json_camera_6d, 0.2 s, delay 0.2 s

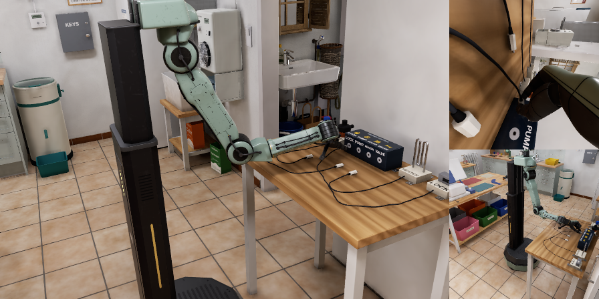R 505 -14 1777, 77 35 53, -42 -35 84, 4, tips 20 40 148, 22 71 150, 8 54 75, -13 51 67. Base. Camera 753, -5 -92 -39
{"arm": {"position": [0.505, -0.014, 1.777], "rotation": [-0.483, 0.867, 0.122, -0.417, -0.350, 0.839], "gripper": 0.004, "thumb": [0.020, 0.040, 0.148], "index": [0.022, 0.071, 0.150], "middle": [0.008, 0.054, 0.075], "ring": [-0.013, 0.051, 0.067]}, "base": [0.000, 0.000, 0.000]}

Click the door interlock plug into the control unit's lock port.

{"arm": {"position": [0.517, -0.016, 1.782], "rotation": [-0.495, 0.862, 0.112, -0.424, -0.353, 0.834], "gripper": 0.000, "thumb": [0.021, 0.048, 0.146], "index": [0.023, 0.064, 0.148], "middle": [0.008, 0.054, 0.075], "ring": [-0.013, 0.051, 0.068]}, "base": [0.000, 0.000, 0.000]}
